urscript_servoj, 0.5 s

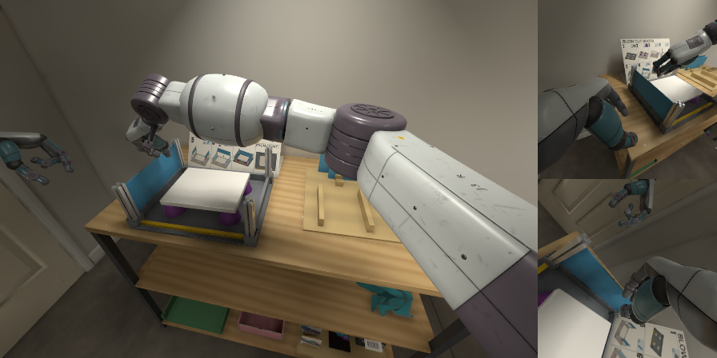R joints 119 7 -85 75 59 -56 -2, 886 241 199, 47 -16 -87, 38 93 3, 15, tips 21 41 153, 30 77 154, 6 76 154. L joints 93 48 -25 49 95 -96 -23, 823 523 189, -28 -50 -82, -87 49 0, 25, tips 22 -26 154, 22 -90 155, 9 -54 93. Torso joints 406. Base. Head -9 36. Camera 232 -12 533, 80 -12 -59, -15 -99 0
servoj([2.0720, 0.1191, -1.4787, 1.3099, 1.0242, -0.9693, -0.0266]) # right
rq_move(224) # right
set_thumb([0.021, 0.041, 0.153]) # right
set_index([0.030, 0.077, 0.154]) # right
set_middle([0.006, 0.076, 0.154]) # right
servoj([1.6242, 0.8373, -0.4401, 0.8560, 1.6498, -1.6822, -0.3987]) # left
rq_move(201) # left
set_thumb([0.022, -0.026, 0.154]) # left
set_index([0.022, -0.090, 0.155]) # left
set_middle([0.009, -0.054, 0.093]) # left
set_torso([0.406])
set_base([0.000, 0.000, 0.0000])
set_head([-0.1504, 0.6286])

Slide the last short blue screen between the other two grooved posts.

servoj([2.1010, 0.3117, -1.4871, 1.5112, 0.9152, -1.1370, 0.2350]) # right
rq_move(230) # right
set_thumb([0.021, 0.044, 0.152]) # right
set_index([0.030, 0.075, 0.155]) # right
set_middle([0.006, 0.077, 0.154]) # right
servoj([1.6246, 0.8372, -0.4407, 0.8574, 1.6492, -1.6824, -0.3976]) # left
rq_move(200) # left
set_thumb([0.021, -0.026, 0.154]) # left
set_middle([0.008, -0.054, 0.093]) # left
set_head([-0.1527, 0.6288])
